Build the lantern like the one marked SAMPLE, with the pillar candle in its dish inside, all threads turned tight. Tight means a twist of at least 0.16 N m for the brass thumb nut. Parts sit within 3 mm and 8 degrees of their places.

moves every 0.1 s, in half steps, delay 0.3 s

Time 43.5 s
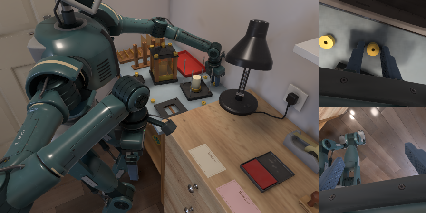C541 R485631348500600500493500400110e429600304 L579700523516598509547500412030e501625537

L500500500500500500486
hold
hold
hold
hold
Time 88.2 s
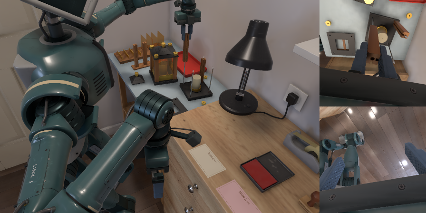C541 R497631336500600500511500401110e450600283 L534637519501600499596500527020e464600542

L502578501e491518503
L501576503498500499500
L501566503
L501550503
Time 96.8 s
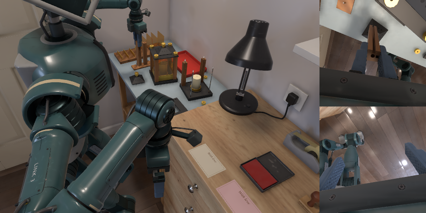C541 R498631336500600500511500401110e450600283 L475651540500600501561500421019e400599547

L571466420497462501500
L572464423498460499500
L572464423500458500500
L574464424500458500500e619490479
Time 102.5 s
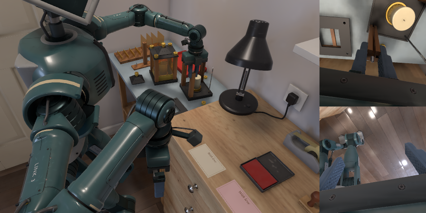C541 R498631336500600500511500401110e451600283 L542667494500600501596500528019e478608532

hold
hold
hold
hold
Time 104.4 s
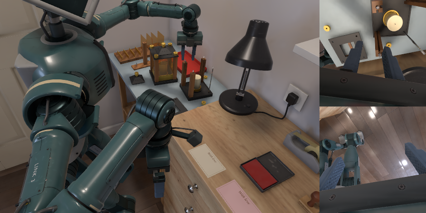C541 R498631336500600500511500401110e450600283 L532648508501600501598500482036e465601541

L436486587502592501500
L436486587500592500500
L437486585501590498500
L437488585501590498500
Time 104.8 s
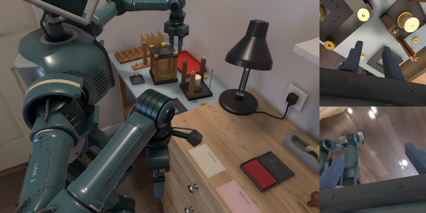C541 R498631336500600500511500401110e450600283 L519645526501600500567500426036e448600549

L437492585503592499500
L436500587502592501500
L437514585502590501500
L440526585503588499500
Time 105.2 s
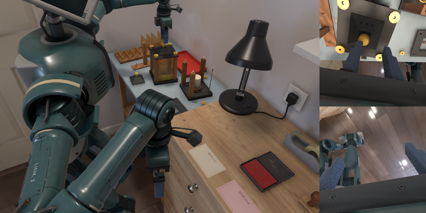C541 R498631336500600500511500401110e450600283 L505643543501600500509500400036e431601551

L441536583503586499500
L441540579503584499500
L445542574503578499500
L451538568503570499500e467504495
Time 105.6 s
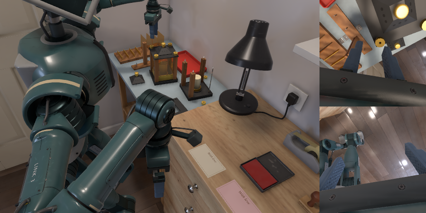C541 R498631336500600500511500401110e450600283 L492648561500600500448500414036e418601551

L464528551500554500500e478506497
L476518532500536500500e487504498
L490508515
L497502505502506501500
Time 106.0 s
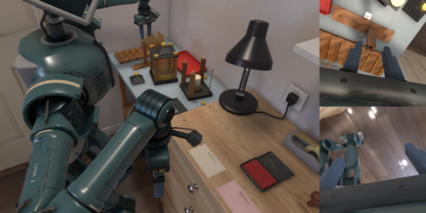C541 R498631336500600500511500401110e451601283 L481656574500600500414500449036e411601550

hold
hold
L501500498501500498500
L502502497501502498500
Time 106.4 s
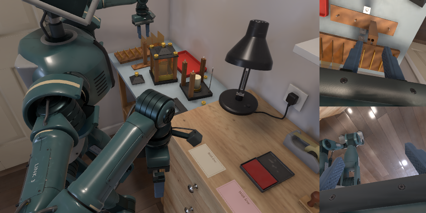C541 R498631336500600500511500401110e451600283 L480657576500600500410500456036e410601550

hold
hold
hold
L501510498
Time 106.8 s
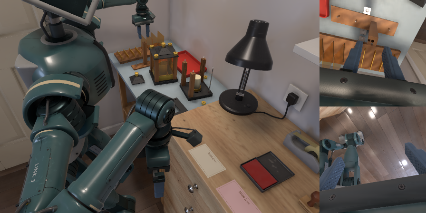C541 R498631336500600500511500401110e451600283 L480657576500600501410500457036e410601549

L501522498497500501500
L502534501
L502538501
L500540500
L501538498
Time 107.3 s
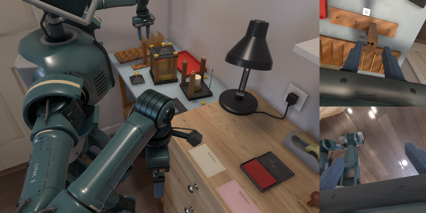C541 R498631336500600500511500401110e451600283 L481661576500600499410500457036e411601550

L500532500
L500526500
L500514500
L500506500
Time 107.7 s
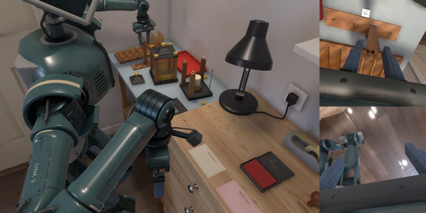C541 R498631336500600500511500401110e451600283 L481669576500600499410500457036e411601550

hold
L500500500500500500476
hold
hold
hold
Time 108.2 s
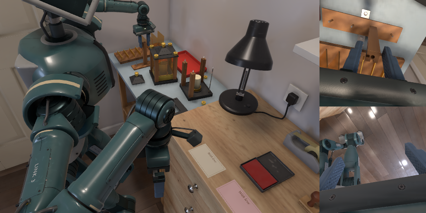C541 R498631336500600500511500401110e451600283 L481671576500600499410500457036e412601550

hold
hold
hold
L500500500500500500490
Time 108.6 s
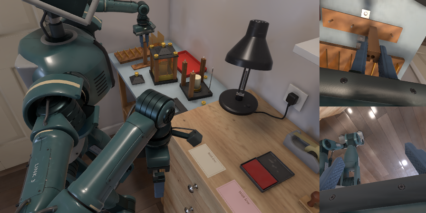C541 R498631336500600500511500401110e451600283 L481671576500600499410500457019e412601550

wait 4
L500486500
L500466500
L501436498
L507414493500496500500
L522402481500490500500
L535402468500484500500
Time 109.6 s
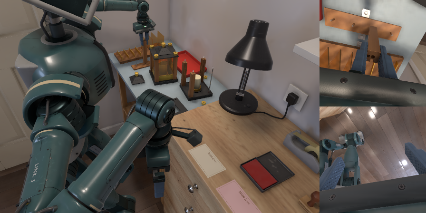C541 R498631336500600500511500401110e451600283 L481664576500600499410500457019e411601550

L545404460499480502500
L549406458499478502500
L552410457499476502500
L551414455500474500500
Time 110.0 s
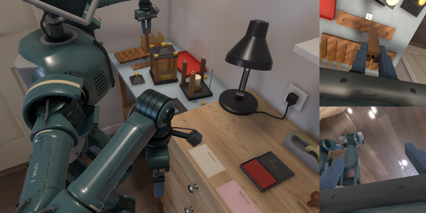C541 R498631336500600500511500401110e451600283 L486646571500600500414500449019e413601550

L551424455498476499500e566488498
L550436456498478499500e563480496
Re498498499 L555444452499476502500e562466493
L565446444499470502500e568458487
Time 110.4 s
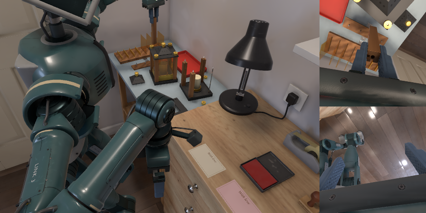C541 R498631336500600500511500401110e451600283 L498625561500600500426500433019e429599551

L576458435500464500500e571454482
L580484428500462500500e566464479
L584504426500460500500
L587516425498460499500
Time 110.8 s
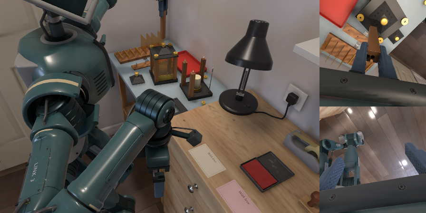C541 R498631336500600500511500401110e450600283 L511614550500600499441500419019e443591549

L587520425498460499500
L584520426497460501500
L584518426499458502500
L585518424500458500500
